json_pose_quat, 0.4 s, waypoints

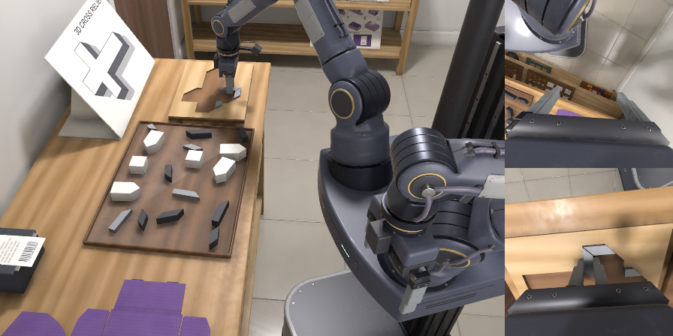R 273 -642 30, 0 0 -100, 35 94 0, 16. L 230 278 296, 0 0 -100, 0 100 0, 110. Base. Camera 534 646 930, -18 -70 -69, -97 26 -1
{"right": {"position": [0.273, -0.642, 0.030], "rotation": [0.001, -0.176, -0.984, 0.001], "gripper": 0.016}, "left": {"position": [0.230, 0.278, 0.296], "rotation": [0.001, 0.000, -1.000, -0.001], "gripper": 0.110}, "base": [0.000, 0.000, 0.000]}

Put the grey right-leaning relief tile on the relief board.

{"right": {"position": [0.273, -0.642, 0.034], "rotation": [0.001, -0.175, -0.985, -0.002], "gripper": 0.031}}
